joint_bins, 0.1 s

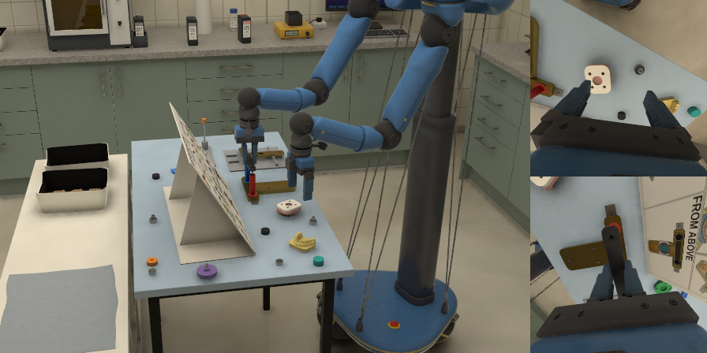R joints -16 35 71 0 -105 121, 610 -60 120, 0 0 -100, 97 -26 0, 23. L joints -3 20 91 0 -112 3, 550 195 107, 0 0 -100, 0 100 0, 94. Torso joints 789. Base. Camera 1485 1910 1065, -39 -82 -42, -90 43 0

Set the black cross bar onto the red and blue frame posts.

128 128 127 128 130 128 0 128 128 128 128 128 128 255 128 128 128 128
